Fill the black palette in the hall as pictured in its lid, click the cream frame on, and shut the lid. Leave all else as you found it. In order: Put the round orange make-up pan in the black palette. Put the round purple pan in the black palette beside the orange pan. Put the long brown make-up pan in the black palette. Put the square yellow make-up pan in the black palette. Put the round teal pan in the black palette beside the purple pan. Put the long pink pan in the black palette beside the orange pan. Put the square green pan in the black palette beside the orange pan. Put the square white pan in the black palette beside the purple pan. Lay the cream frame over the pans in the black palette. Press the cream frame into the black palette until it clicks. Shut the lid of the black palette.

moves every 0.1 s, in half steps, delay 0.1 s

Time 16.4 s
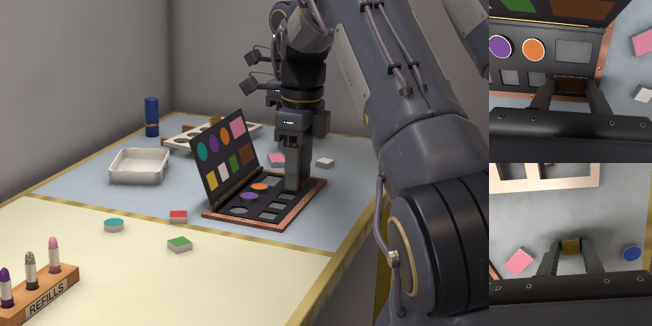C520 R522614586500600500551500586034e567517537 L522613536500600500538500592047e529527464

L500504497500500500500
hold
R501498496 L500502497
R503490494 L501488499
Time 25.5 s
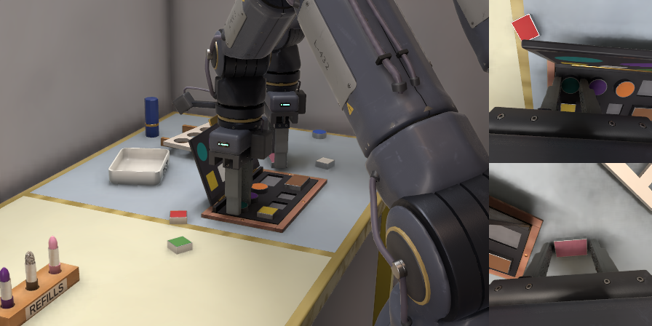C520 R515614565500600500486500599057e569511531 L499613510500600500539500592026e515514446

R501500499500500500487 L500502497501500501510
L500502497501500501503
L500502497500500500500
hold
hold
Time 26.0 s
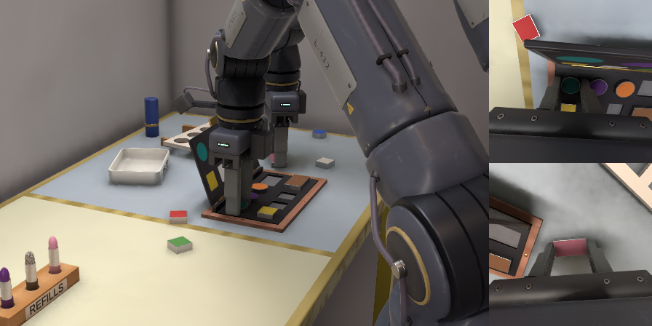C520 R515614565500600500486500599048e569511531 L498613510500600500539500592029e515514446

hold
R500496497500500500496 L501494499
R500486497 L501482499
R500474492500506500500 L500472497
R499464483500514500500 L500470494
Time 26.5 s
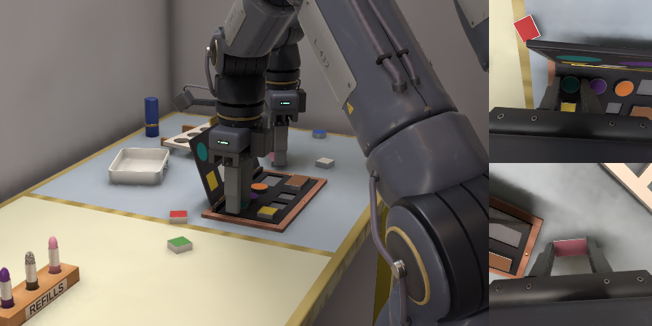C520 R515612565500600500486500599048e570510530 L498611510500600500539500592029e515512445

R496466466500524500500 L491472483500506500511
R493476446500528500500 L478474462500518500500
R491490425500532500500 L461478439500528500500
R489498413500534500500 L451488421500536500500
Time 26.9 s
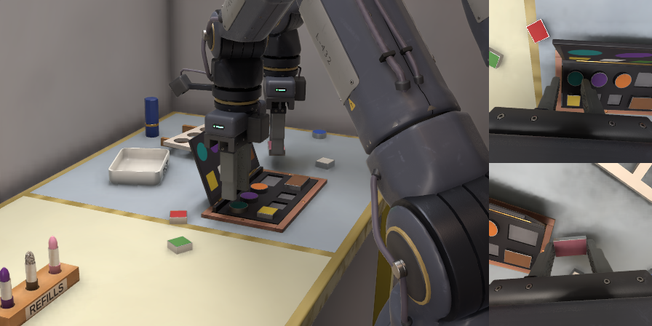C520 R514606557500600500503500600048e571505524 L495605505500600500546500589040e513508438

R490504417500534500500 L442498410500540500500
R492512432500532500500 L442504407500540500500
R496518452500532500500 L446512417500538500500
R498520473500528500500 L460522435500534500500
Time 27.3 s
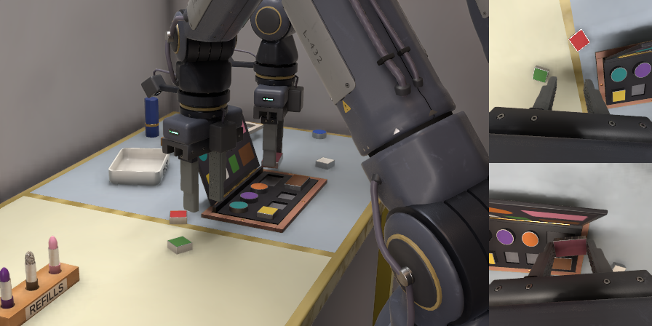C520 R512607543500600500524500597048e570503519 L485604489500600500566500575040e508505427

R498518490500520500500 L473528458500528500500
R501514499500510500500 L489528479500518500500
L498520496500508500500
hold
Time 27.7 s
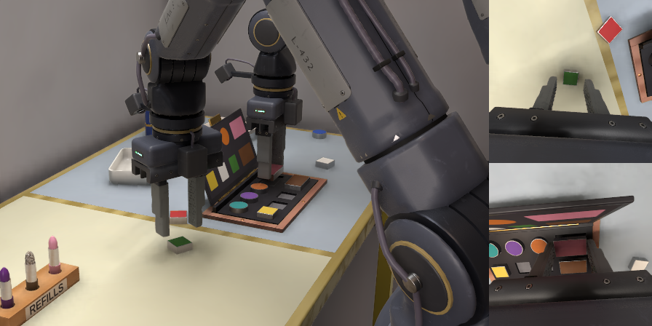C520 R512610540500600500538500592048e567503518 L479609480500600500580499560040e503506422

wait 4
R500502500
hold
hold
R501502499
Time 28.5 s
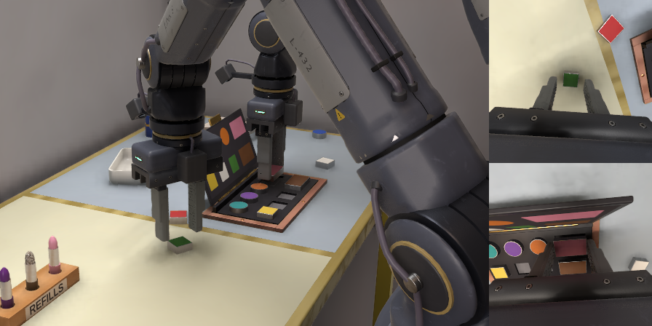C520 R511610540500600500538500592048e567503518 L479610480500600500580500560040e503506422

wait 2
R501504499 L501510499499502501500
R500508500 L501516499499502501493
R500512500 L501520499
R501512499 L501518499
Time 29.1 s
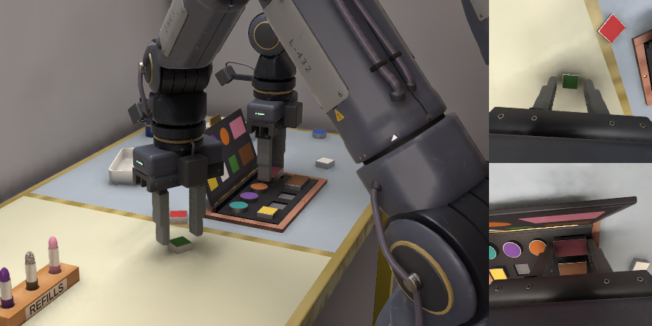C520 R511611541500600500538500592048e566504518 L479612480500600500581500559040e502507423

R501510499 L501514499
R501508499 L501510499
hold
hold
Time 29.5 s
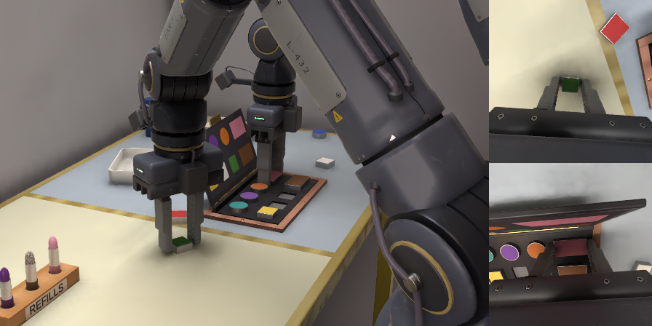C520 R511613540500600500538500592048e566504519 L479614480500600500581500559033e502508424

R501502499
R501502499500500500510 L501500499500500500488
R501502499500500500503
hold
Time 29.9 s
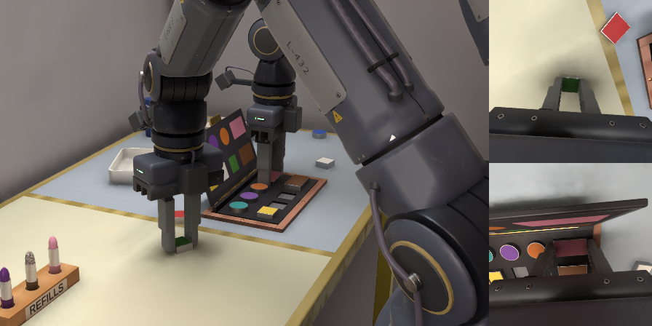C520 R511613540500600500538500592048e566504519 L479614480500600500581500559024e502508424

hold
R501496499 L501494499500500500496
R501484499 L504482501
R501474499 L515470514501496501500
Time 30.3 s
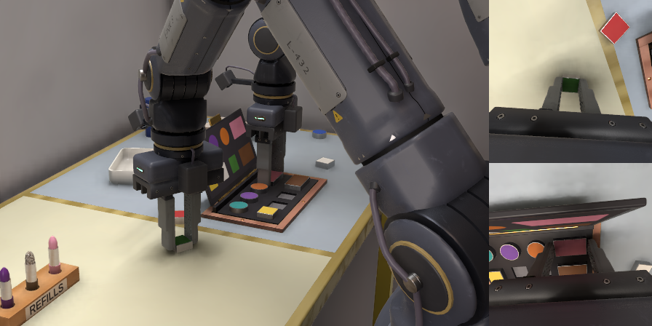C520 R511612540500600500538500592051e567504518 L479612480500600500581500559024e502507423

R503474500 L532466536500488500500
R509476505500502500490 L553470558500480500500
R519476515500506500500 L566484576500476500500
R533476529500510500500 L575494584500474500500
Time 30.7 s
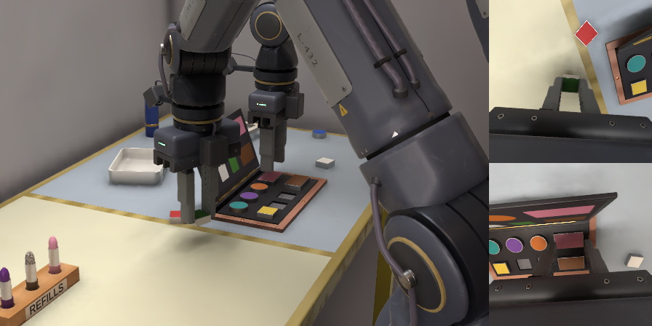C520 R513606542500600500540500592041e570502518 L489606491500600500573501568024e508506429

R549486541500512500500 L576500585500472500500
R561494552500514500500 L578502587501472501500
R567500557500514500500 L578502587503472500500
R565504556500514500500 L575504584501474499500
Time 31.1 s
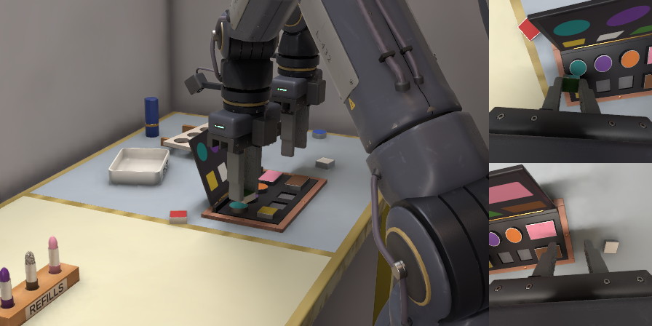C520 R524604552500600500548500588041e578500520 L504606509499600500558501581024e517510443

R564508555500514500500 L572508581501472499500
R554516545500512500500 L560514565500474500500
R536524531500512500500 L540520543501476501500
R519526515501508499500 L519522521503484500500
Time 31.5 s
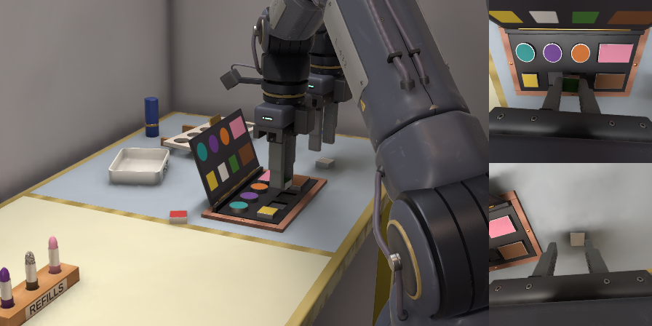C520 R535606561499600499555501583041e582500522 L516608522500600499544501590024e524515452

R507522504501506499500 L506516505503492500500
R501514499 L501510499
hold
L501502499500500500500
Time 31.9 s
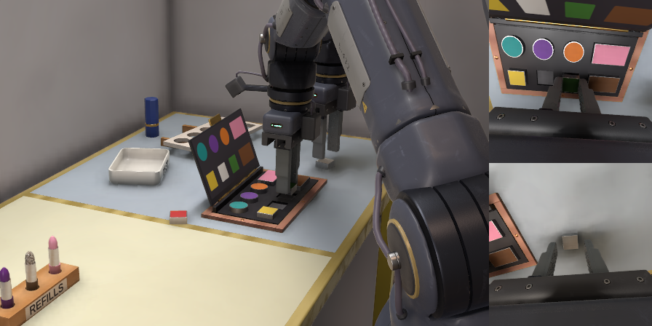C520 R536610563500600500558500581041e580502524 L517611524500600500539500592024e526517455

hold
hold
L500502497
hold
L498502496
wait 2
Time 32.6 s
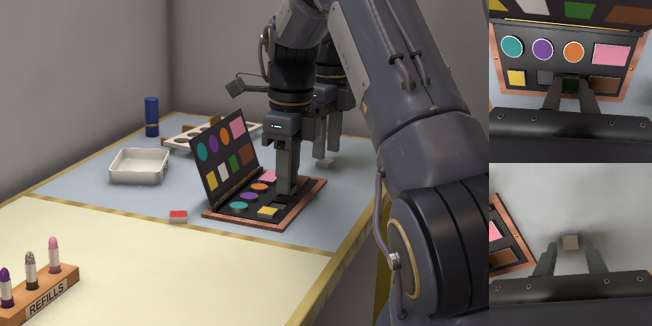C520 R536610563500600500558500581041e580502524 L517611524500600500539500592024e526518455

hold
R501508499 L501504496
R501516499500500500493 L501506496
R501520499 L501510499
R500518497 L501512499
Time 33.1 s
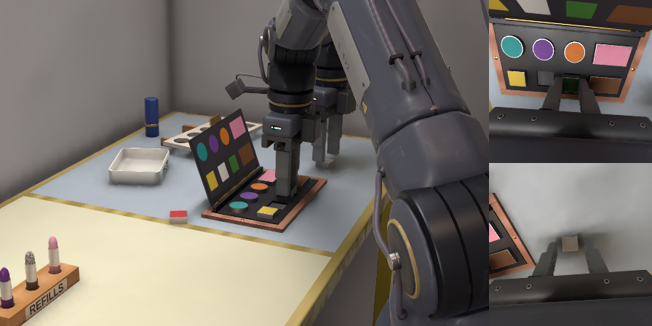C520 R536612563500600500558500581041e579502524 L517612524500600500539500592024e526518455

R500514497 L500512497
hold
R501504499 L500504497
hold
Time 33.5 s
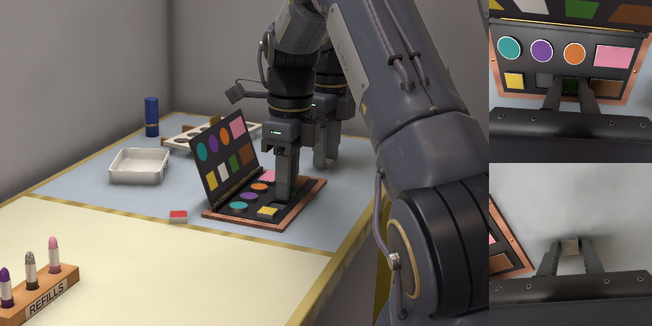C520 R536614563500600500558500581034e578503525 L517613524500600500539500592024e526518456

R500502497501500501488 L501502499500500500510
L501502499500500500503
hold
hold
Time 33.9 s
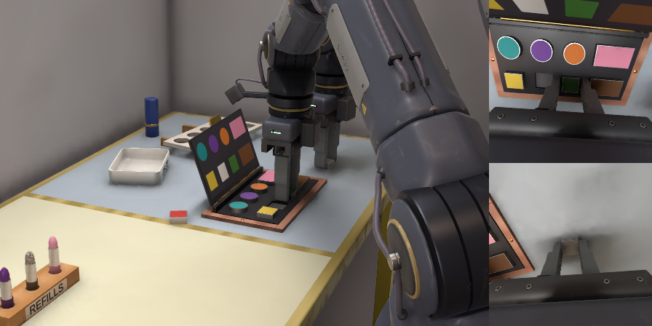C520 R536614563500600500558500581025e578503525 L517613524500600500539500592034e526518456

R501500499500500500496 L500502497
hold
hold
hold
hold
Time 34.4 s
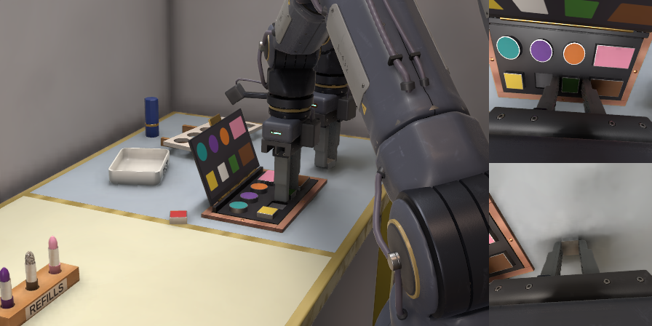C520 R536614563500600500558500581024e579503525 L517613524500600500539500592027e526518456

hold
L500494497
L500482497
R500494497 L501472496
R500482494 L501470493
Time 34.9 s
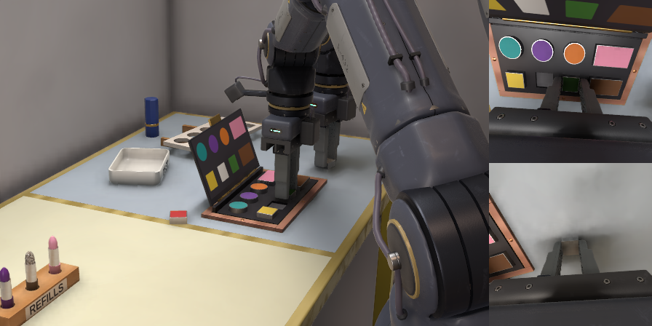C520 R536614563500600500558500581024e579503525 L517611524500600500539500592027e526517455

R494472483500498500500 L494468480500500500540
R483466462500494500500 L483464459500500500540
R471468437500492500500 L473464436500500500540
R461480414500490500500 L466466416500500500540e475446424
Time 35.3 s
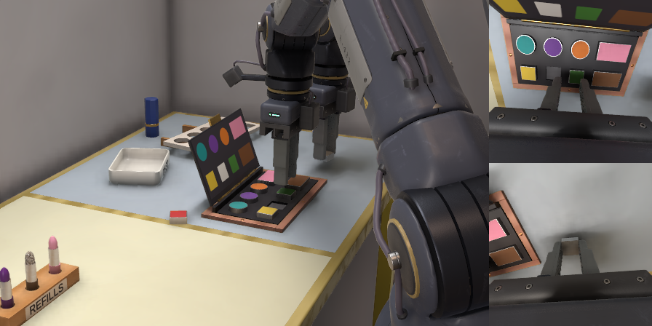C520 R534608558499600500556500583024e581500521 L515604519500600500539500592027e524510447

R456492401500490500500 L460470405500500500539e475448416
R453498398500488500500 L457472402
R453502398500488500500 L459474401
R453502398500488500500 L460474402
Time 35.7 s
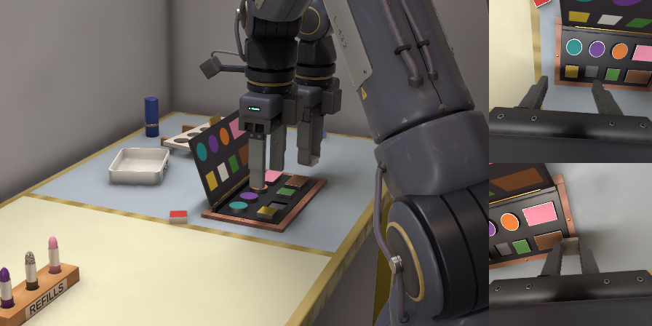C520 R526606541500600500551500586024e580498516 L508598502500600500539500592067e521503435

R456504401500488500500e478492465 L460476402
R459508409500488500500 L460476402
R467516425499490501500 L462478406
R480520454499492501500 L468482423
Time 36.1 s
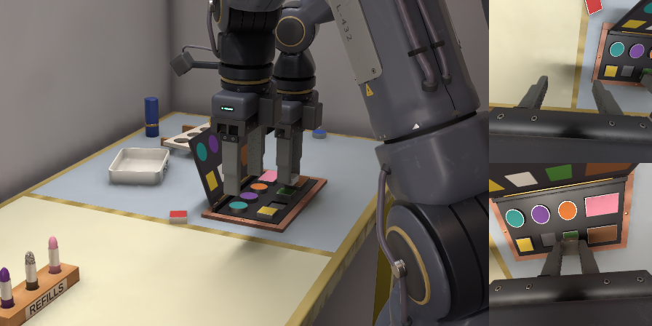C520 R515607519500600500542500591024e571497509 L498592480500600501539499592070e519495413

R491520478499494501500 L477488443
R497516492500496500500 L486492465
R500510497500498500500 L495496482
R503506500 L498500493
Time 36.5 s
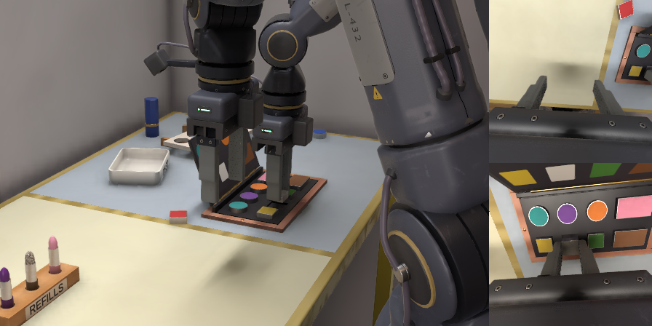C520 R513610514500600500539500592024e569498508 L494589470500600500539500592070e519494406

hold
hold
hold
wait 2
L504500501
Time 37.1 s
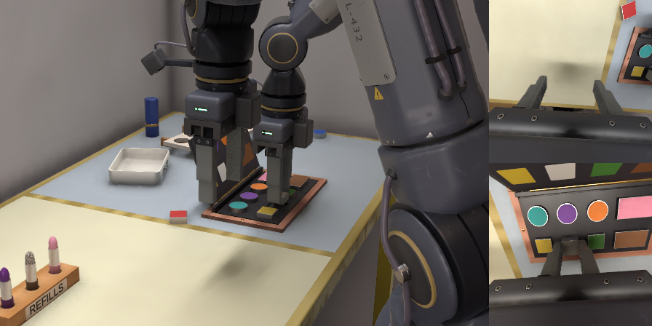C520 R513610514500600500538500592024e568498508 L493589469500600500539500592070e519494406

hold
hold
hold
R499504499
R499508499
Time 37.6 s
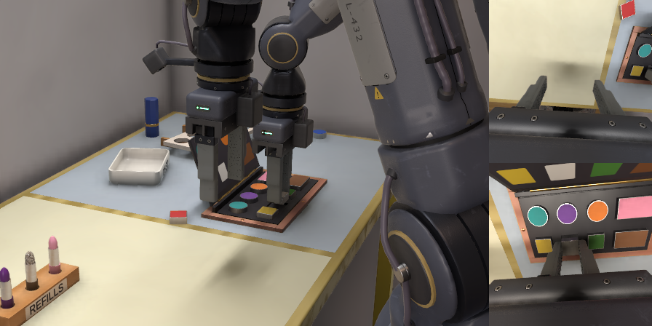C520 R513610514500600500538500592024e568498508 L494589469500600500539500592070e519494406

R500512497
R501514499
R501512499
R501508501500500500510
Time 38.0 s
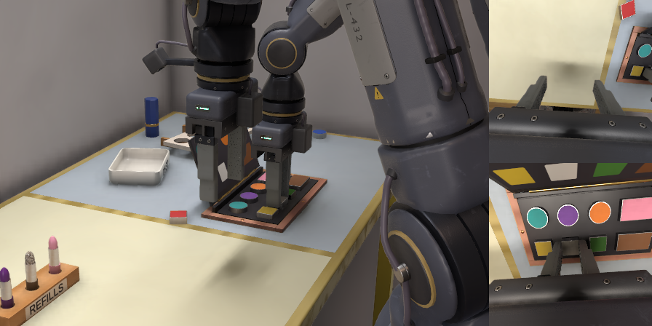C520 R513612514500600500538500592024e567499508 L494589469500600500539500592070e519494406

R501506499500500500503
R501500499
R501490499
R501478501
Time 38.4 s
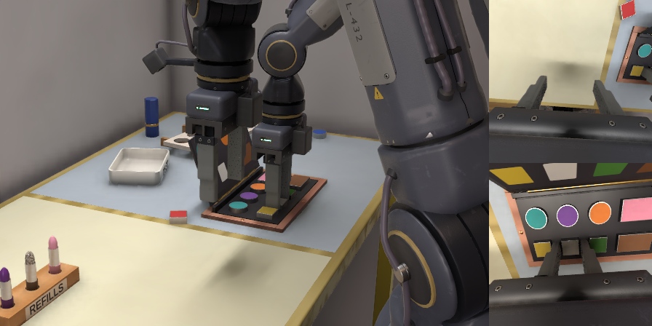C520 R513612514500600500538500592027e567499509 L494589469500600500539500592070e519494406

R504472504
R509472514500500500495
R520474540500502500500
R528476570500504500500
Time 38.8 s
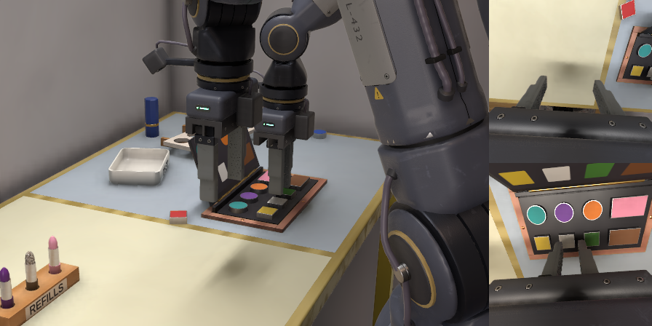C520 R515606518500600500539500592022e572497509 L494589469500600500539500592070e519494406

R526484595500506500500
R518492610500506500500
R502496615501506499500
R487498614501508499500
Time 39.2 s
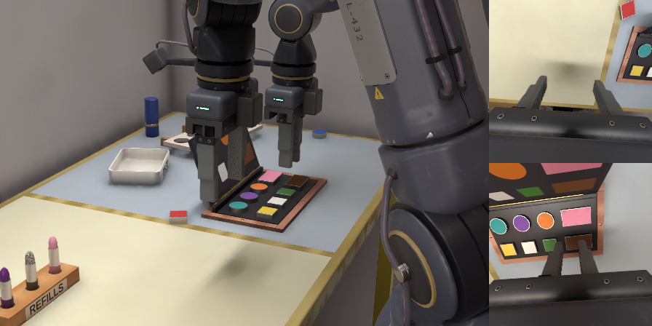C520 R518603539500600499542501591022e575499516 L494589469500600500539500592070e519494406

R474498615501508501500
R467500609501506501500
R458500606501506501500 L501502499
R448500602500508500500
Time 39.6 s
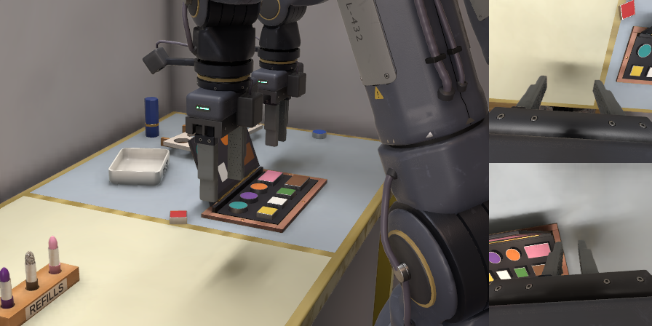C520 R513603560500600500546500589022e570504522 L494589469500600500539500592070e519494406

R435500598500508500500
R426502587501506501500
R423506567503506500500
R428510548503506500500
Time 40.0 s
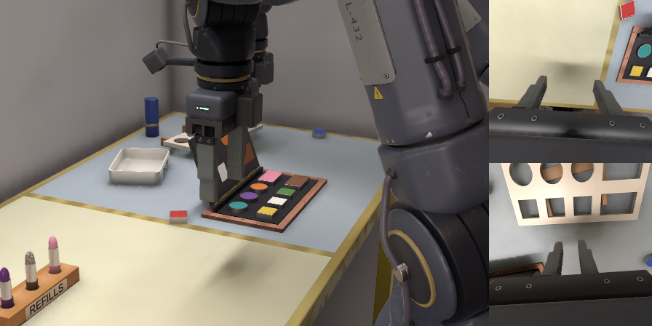C520 R497603581500600499551500586022e554523533 L494589469500600500539500592070e519494406

R448514526501504501500
R473514511
R492510503
hold
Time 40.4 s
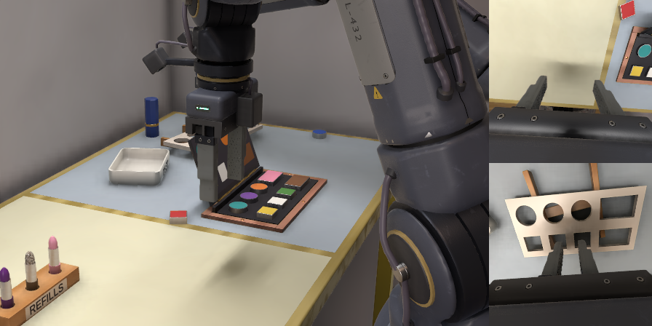C520 R490606585500600499553500585022e548531535 L494589469500600500539500592070e519494406

hold
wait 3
R500498497
hold
hold
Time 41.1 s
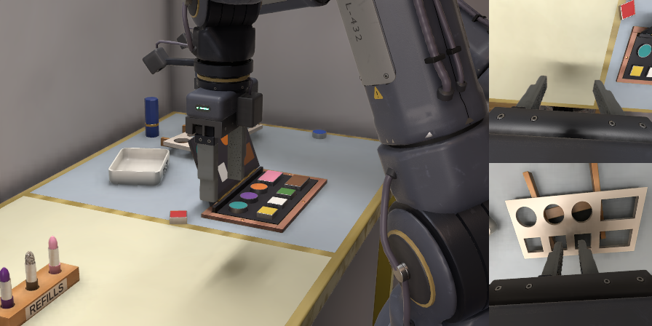C520 R490606585500600500553500585022e548531535 L494589469500600500539500592070e519494406

hold
R503510497
R503516497
R501520499
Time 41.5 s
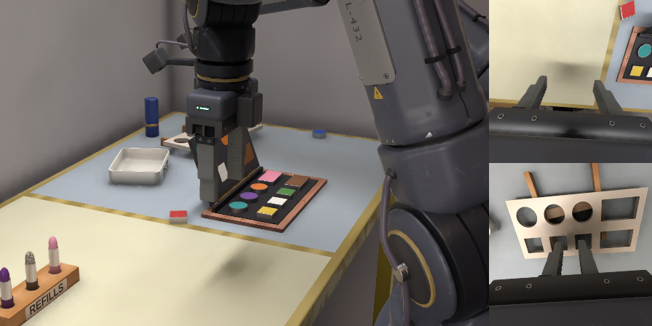C520 R490607584500600500553500585022e548532535 L494589469500600500539500592070e519494406

R501518499
R501516499
hold
R501504499
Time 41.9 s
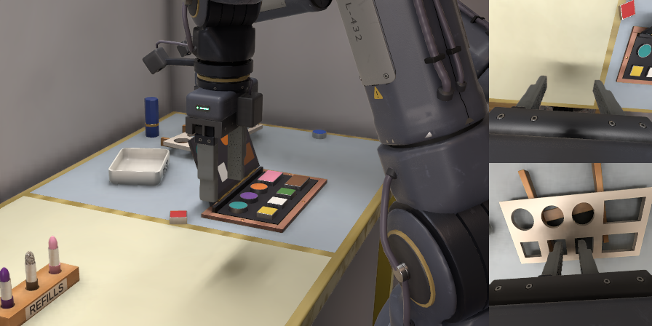C520 R490610585500600500553500585022e548533535 L494589469500600500539500592070e519494406

hold
R503502497500502500486
hold
hold
hold
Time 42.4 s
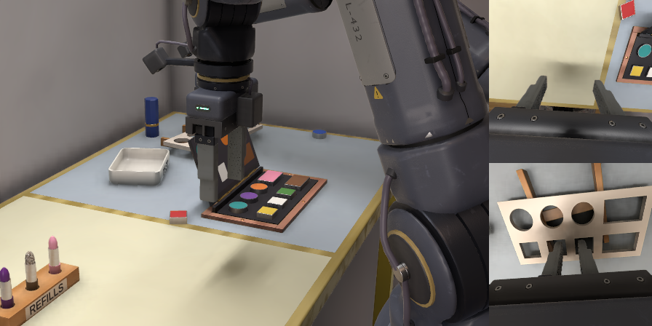C520 R490610585500600500554500584013e548533535 L494589469500600500539500592070e519494406

hold
hold
R500494497501500501495
R501482496
R504462490500498500500
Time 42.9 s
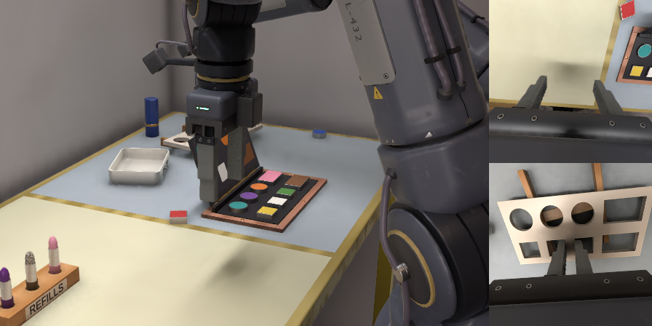C520 R490609584500600500554500584013e548532535 L494589469500600500539500592070e519494406

R505442480
R509424464500496500500
R515418449501496499500
R523416434500496500500
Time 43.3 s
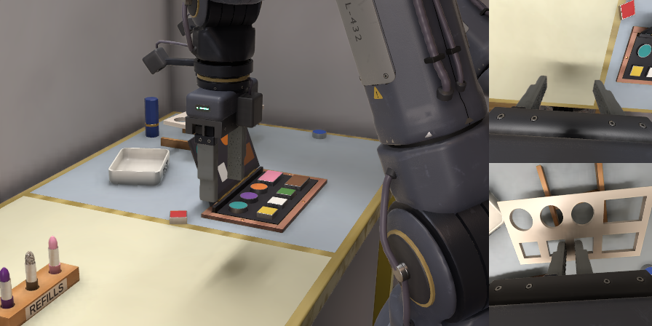C520 R492594578500600500552500586013e552522530 L494589469500600500539500592070e519494406

R532424428500494500500
R541434424
R550446418499496499500
R558460415499496499500
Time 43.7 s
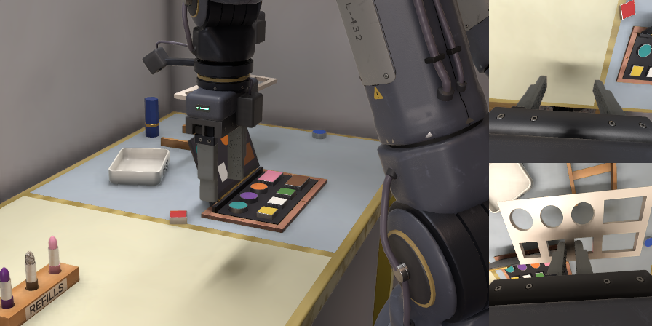C520 R499580563500600500549500587013e564507521 L494589469500600500539500592070e519494406

R564474412500494500500
R562494413500494500500
R557514411
R545536408499496499500
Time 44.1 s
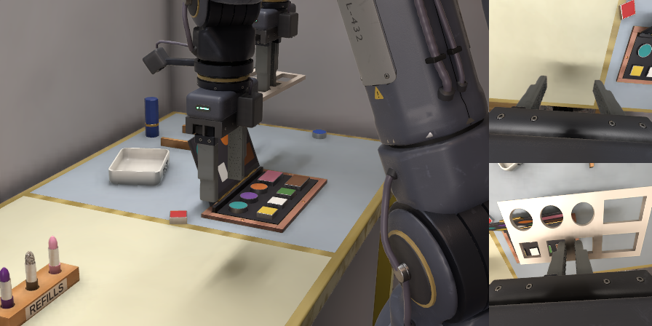C520 R512578545499600500546500589013e580497514 L494589469500600500539500592070e519494406

R531554411499494499500
R517570415500494500500
R506578423500496500500
R501586432500496500500
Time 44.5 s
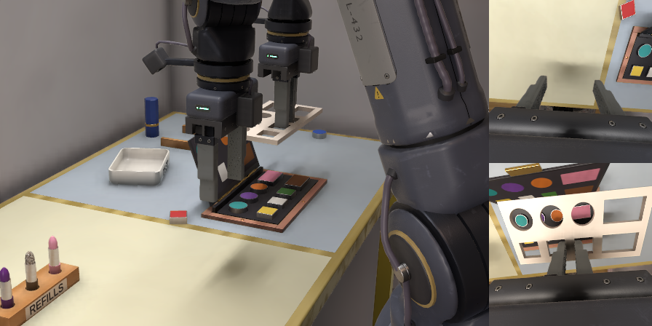C520 R516589530500600500543500590013e583495511 L494589469500600500539500592070e519494406

R497586445500494500500
R496576461
R496556477500496500500
R498534490
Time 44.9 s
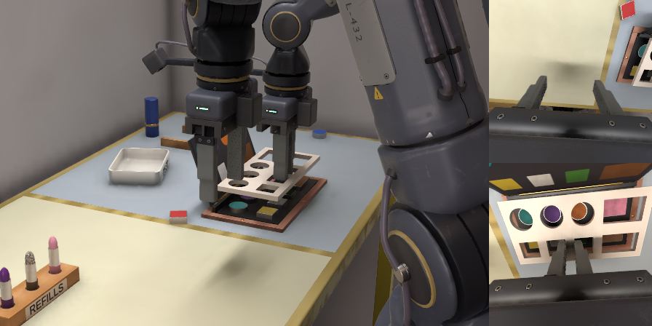C520 R515606519500600500539500592013e572498510 L494589469500600500539500592070e519494406

R500520497
R501512499
hold
hold
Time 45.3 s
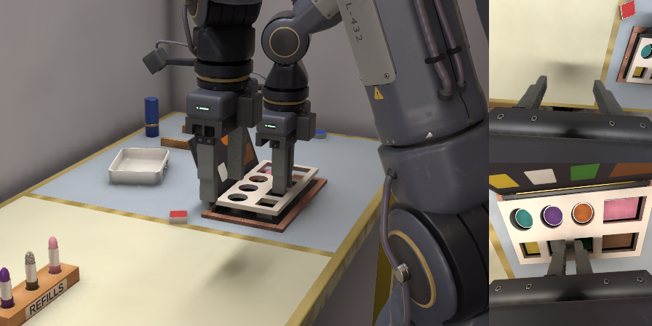C520 R515609519500600500539500592013e571498511 L494589469500600500539500592070e519494406

hold
R501502499
R501504499
R501508499
R501508499
R501508499
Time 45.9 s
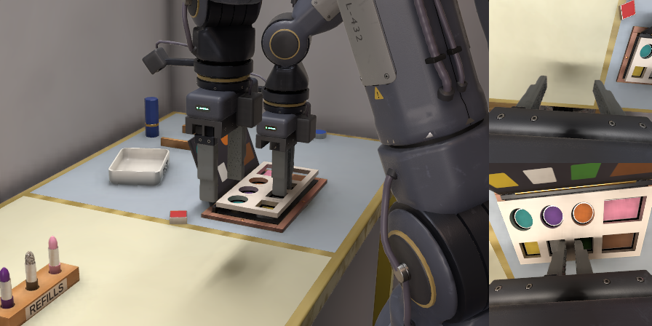C520 R515610519500600500539500592013e570499511 L494589469500600500539500592070e519494406

R503506500
R503506500
R501504499499500501500
hold
